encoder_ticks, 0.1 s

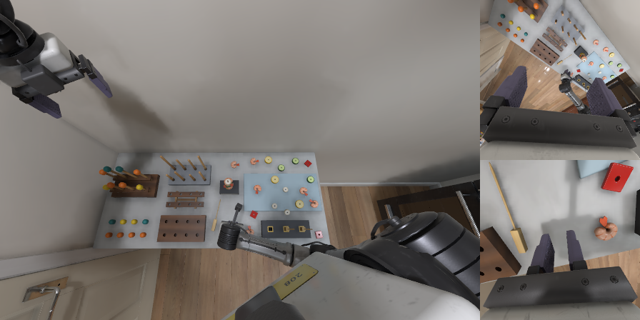R joints -13 0 -45 95 -22 -85 -96, 232 -2 70, 16 -13 -98, -62 -78 0, 23. L joints 107 26 -92 79 -76 98 -127, 593 134 637, 0 0 -100, 0 -100 0, 94. Torso joints 742. Base. Head -30 69. Camera 208 -28 925, 31 -18 -93, -50 -86 0
1901,2044,1536,3133,1803,1078,959,23,3261,2348,998,2944,1179,3161,604,94,742,0,0,2048,1705,2830

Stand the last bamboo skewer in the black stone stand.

1957,1992,1586,3071,1917,1061,918,23,3260,2348,998,2944,1179,3161,604,94,742,0,0,2048,1705,2830
